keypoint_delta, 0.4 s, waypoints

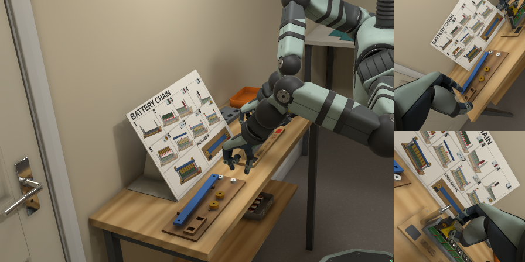R 129 718 1486, 0 100 3, -89 -1 46, 12, tips 12 26 104, 20 51 105, 5 51 105, -9 36 47. L 64 630 1078, 0 100 0, 82 -1 -57, 16, tips 13 -19 105, 13 -60 105, 5 -36 62, -9 -34 55. Base. Camera 1623, -3 43 90, 100 7 0

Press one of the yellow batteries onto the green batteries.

R500508498490501506511501494t502521492i499491497m500489495r500500500 L500500500504499498497499503t500500500i500501500m500500500r500500499 B500500500
